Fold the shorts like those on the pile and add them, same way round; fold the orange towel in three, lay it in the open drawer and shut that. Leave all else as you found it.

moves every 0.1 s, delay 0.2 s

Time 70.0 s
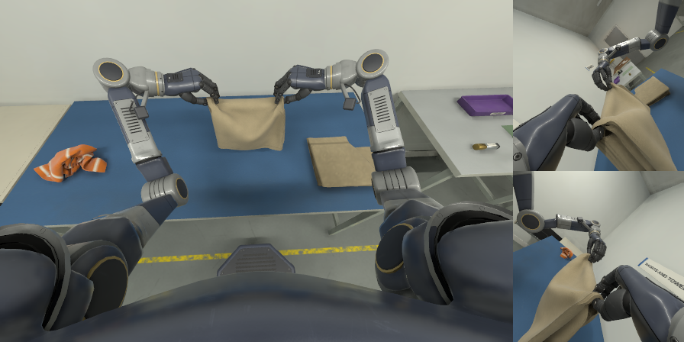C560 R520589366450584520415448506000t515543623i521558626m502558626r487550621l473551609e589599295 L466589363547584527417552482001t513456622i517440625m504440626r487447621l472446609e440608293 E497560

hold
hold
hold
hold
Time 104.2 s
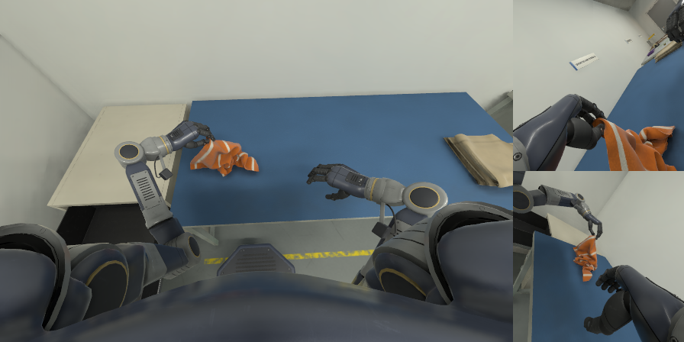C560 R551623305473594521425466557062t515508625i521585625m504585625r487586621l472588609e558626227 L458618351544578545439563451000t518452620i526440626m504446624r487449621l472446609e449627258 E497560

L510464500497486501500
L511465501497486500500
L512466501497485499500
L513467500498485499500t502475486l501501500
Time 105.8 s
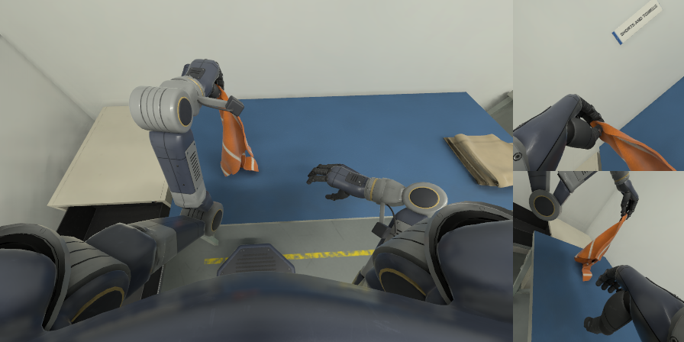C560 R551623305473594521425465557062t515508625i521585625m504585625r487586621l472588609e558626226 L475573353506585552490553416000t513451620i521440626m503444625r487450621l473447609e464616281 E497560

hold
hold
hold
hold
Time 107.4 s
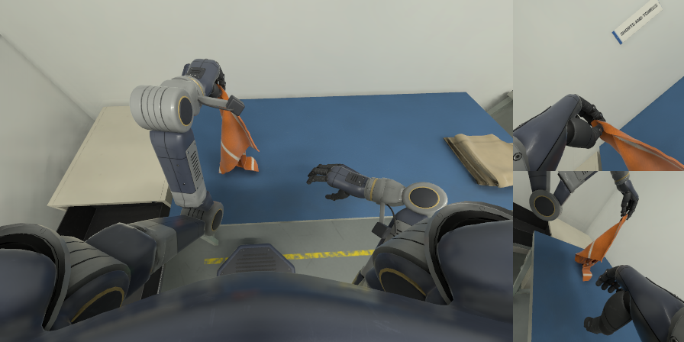C560 R551623305473594521425465557062t515508625i521585625m504585625r487586621l472588609e558626226 L475573353506585552489553416000t514451621i523440627m504443626r487451621l473448609e464616281 E497560

hold
hold
hold
hold
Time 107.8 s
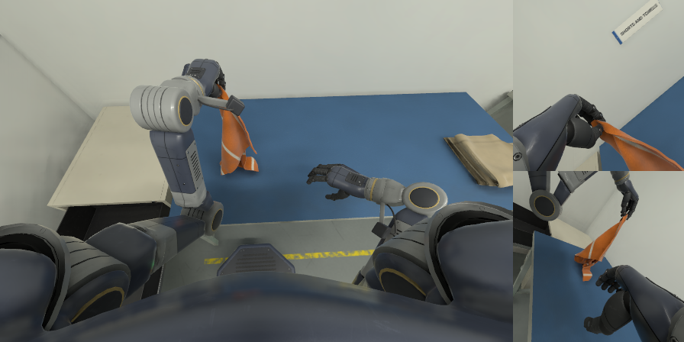C560 R551623305473594521425465557062t515508625i521585625m504585625r487586621l472588609e558626226 L475573353506585552489553416000t514451621i523440627m504443626r487451621l473448609e464616281 E497560

hold
hold
hold
hold
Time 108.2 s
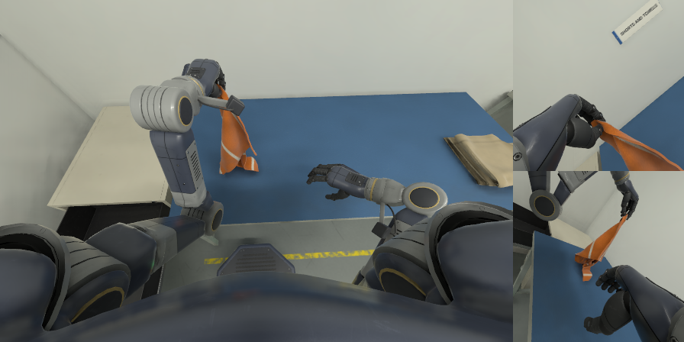C560 R551623305473594521425465557062t515508625i521585625m504585625r487586621l472588609e558626226 L475573353506585552489553416000t514451621i523440627m504443626r487451621l473448609e464616281 E497560

hold
hold
hold
hold
hold
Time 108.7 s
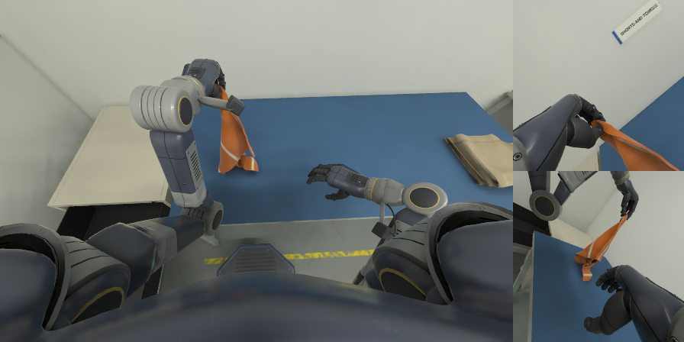C560 R551623305473594521425465557062t515508625i521585625m504585625r487586621l472588609e558626226 L475573353506585552489553416000t514451621i523440627m504443626r487451621l473448609e464616281 E497560

hold
hold
hold
hold
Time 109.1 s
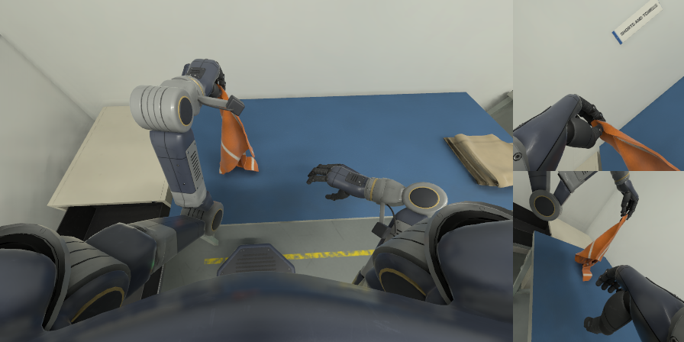C560 R551623305473594521425465557062t515508625i521585625m504585625r487586621l472588609e558626226 L475573353506585552489553416000t514451621i523440627m504443626r487451621l473448609e464616281 E497560

hold
hold
hold
hold
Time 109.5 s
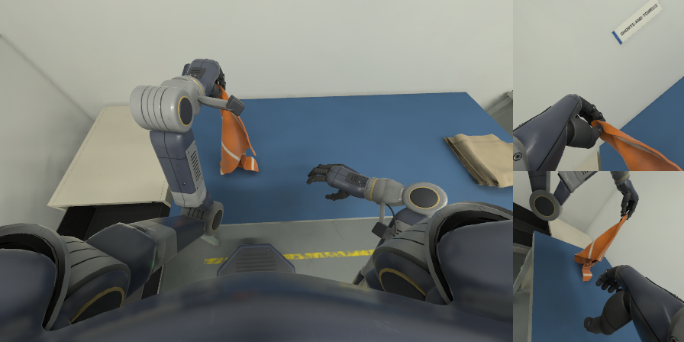C560 R551623305473594521425465557062t515508625i521585625m504585625r487586621l472588609e558626226 L475573353506585552489553416000t514451621i523440627m504443626r487451621l473448609e464616281 E497560

hold
hold
hold
hold
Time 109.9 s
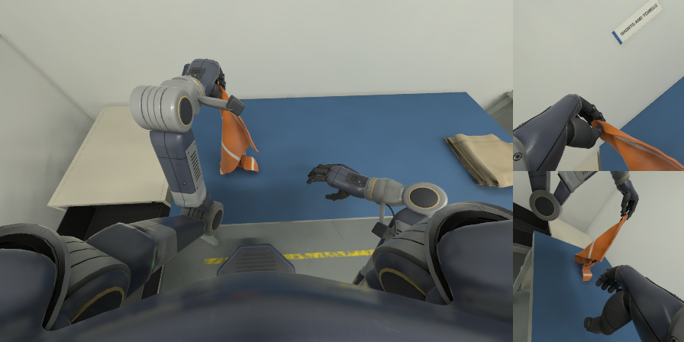C560 R551623305473594521425465557062t515508625i521585625m504585625r487586621l472588609e558626226 L475573353506585552489553416000t514451621i523440627m504443626r487451621l473448609e464616281 E497560

hold
hold
hold
hold
hold
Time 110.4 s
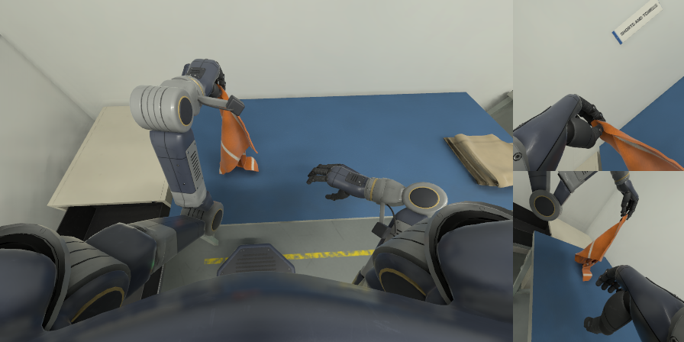C560 R551623305473594521425465557062t515508625i521585625m504585625r487586621l472588609e558626226 L475573353506585552489553416000t514451621i523440627m504443626r487451621l473448609e464616281 E497560

hold
hold
hold
hold
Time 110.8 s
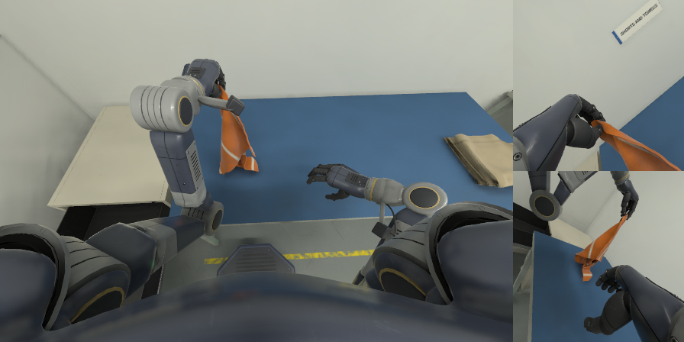C560 R551623305473594521425465557062t515508625i521585625m504585625r487586621l472588609e558626226 L475573353506585552489553416000t514451621i523440627m504443626r487451621l473448609e464616281 E497560

hold
R499499500
R499498505499503502500 L499499500
R499497511499506505500 L500499502
R498496515499507506500 L500499504
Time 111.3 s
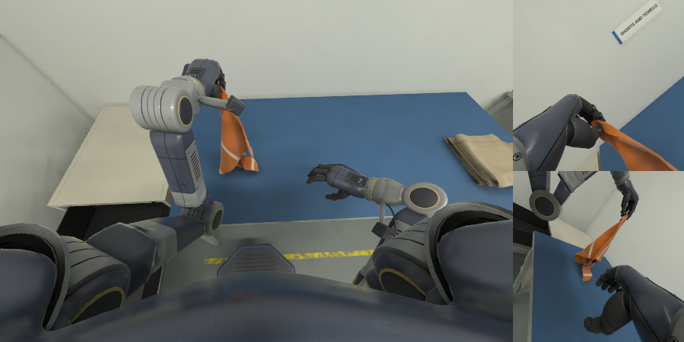C560 R551623305473594521425465557062t515508625i521585625m504585625r487586621l472588609e558626227 L475573353506585552489553416000t514451621i523440627m504443626r487451621l473448609e464616281 E497560

R497496516498508506500t500499500r500499500 L501499504
R497495518498509507500t500504500i500497500m500499500 L501498504
R496495519498510508500t500501500i500499500l500499500 L501498504
R495494520498511509500t500504500i500497500m500498500 L501499505
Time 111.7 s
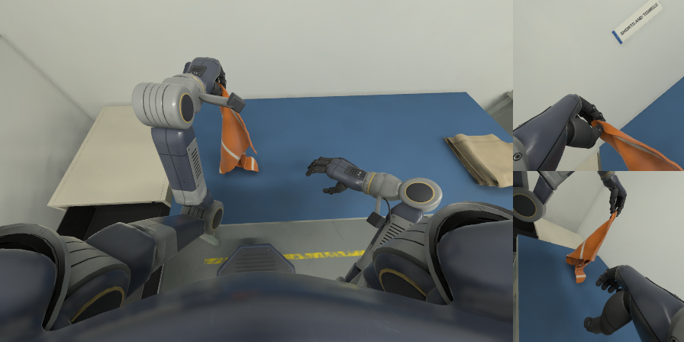C560 R550622311468592522433462563062t515508625i521585625m504585625r487586621l472588609e556627231 L476573355506585552489552416000t514451621i523440627m504443626r487451621l473448609e464616282 E497560

R495494520498511509500t500499500i499500500m500499500 L501499506
R495495520498512509500i500501500 L501498506
R494495520497512510500t500499500i500501500r500499500 L501498506
R493495520497513511500 L502498506
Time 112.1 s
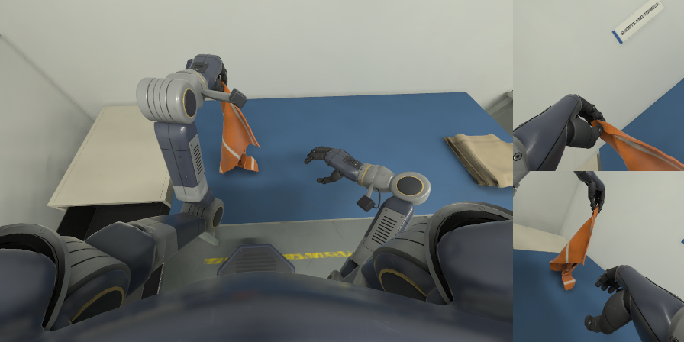C560 R548619321459588524451456575058t515511625i521583625m504584625r487585621l472586609e554628235 L476573358506585552489553416000t514451621i523440627m504443626r487451621l473448609e465615283 E497560

R492495520498513511500t500499500l500499500 L502498507
R492496518498513510500t500504500i500497500m500498500 L502499507
R491496517497514511500t500501500i500499500m500499500 L501499506
R491496516497514511500t500504500i500498500m500498500 L501498507
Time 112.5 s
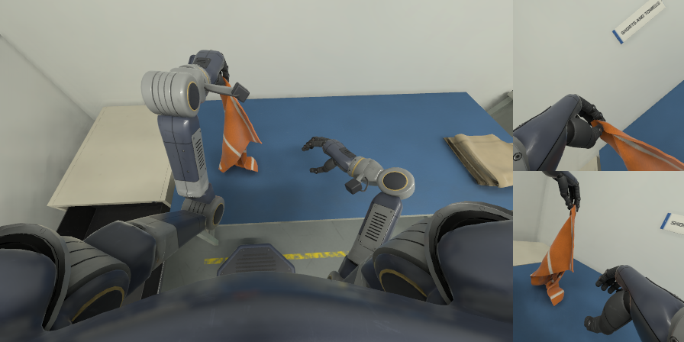C560 R545617329451583528471454584059t515510625i521584625m504584625r487584621l472586609e555628234 L477572361506585552489553416000t514451621i523440627m504443626r487451621l473448609e465613284 E497560

R491496515497514511500t500499500i500501500m500501500 L501498507
R489496515497515511500 L502498507
R488497514497515511500m500501500 L502498507
R487497513498514511500 L502499507
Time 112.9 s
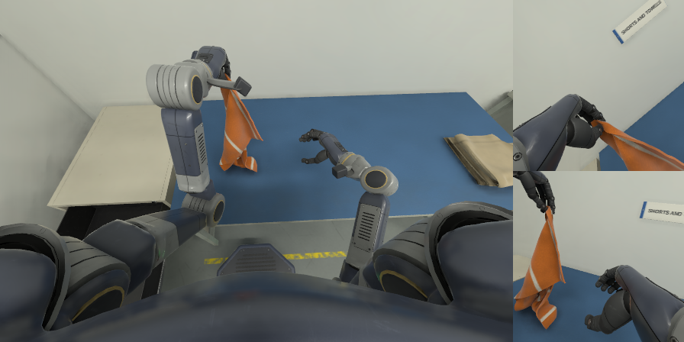C560 R541615338444575535499456590055t515512625i521582625m504582626r487584621l472585609e557627231 L478572365506585552489553416000t514451621i523440627m504443626r487451621l473448609e465612286 E497560

R486497512498513511500 L501499507
R486498511497513511500 L501498507
R485497511497514511500 L501498507
R485497510497513511500 L502498506
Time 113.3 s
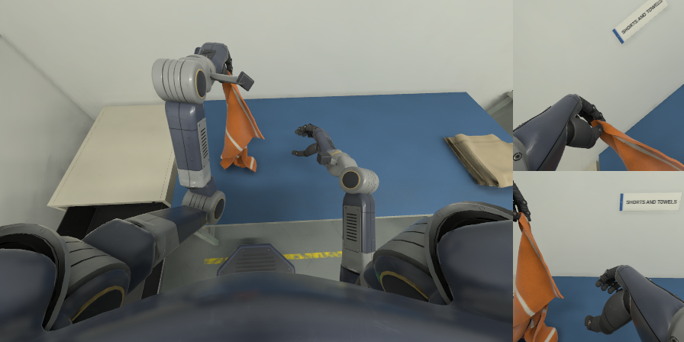C560 R535614345440567545525463589057t515511625i521583625m504583625r487584621l472585609e559627229 L479572369506585552489553416000t514451621i523440627m504443626r487451621l473448609e466611287 E497560

R485498509497513510500 L502498506
R485499508497513510500 L502498506
R485498507498512510500 L501499506
R486499505498511509500 L501499505
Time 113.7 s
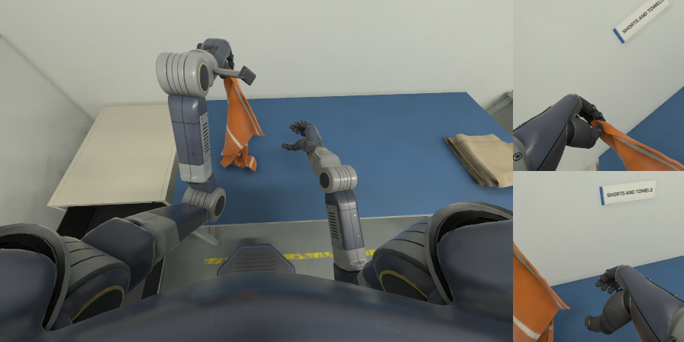C560 R529613350440559553547473584057t515511625i521583625m504583625r487584621l472585609e559627232 L480571372506585552489553416000t514451621i523440627m504443626r487451621l473448609e466610289 E497560

R486499504498510508500 L501499504
R486499504498509508500 L501498504
R487499503498509507500 L501498504
R489499502498508506500 L501499504
